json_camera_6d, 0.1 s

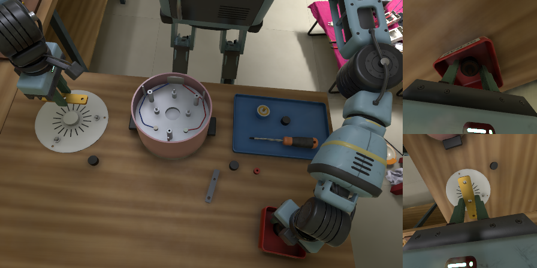R -327 -90 617, -7 40 92, -5 92 -40, 23. L 212 245 676, -7 40 91, 67 70 -25, 49. Base. Camera 730, 7 -40 -92
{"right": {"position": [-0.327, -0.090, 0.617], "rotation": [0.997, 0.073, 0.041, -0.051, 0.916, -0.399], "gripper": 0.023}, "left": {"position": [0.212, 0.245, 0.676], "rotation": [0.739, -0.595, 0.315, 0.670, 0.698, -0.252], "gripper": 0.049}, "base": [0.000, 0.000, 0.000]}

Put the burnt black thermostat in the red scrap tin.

{"right": {"position": [-0.327, -0.090, 0.617], "rotation": [0.997, 0.073, 0.041, -0.050, 0.915, -0.399], "gripper": 0.018}, "left": {"position": [0.212, 0.246, 0.677], "rotation": [0.740, -0.595, 0.314, 0.669, 0.699, -0.253], "gripper": 0.056}, "base": [0.000, 0.000, 0.000]}
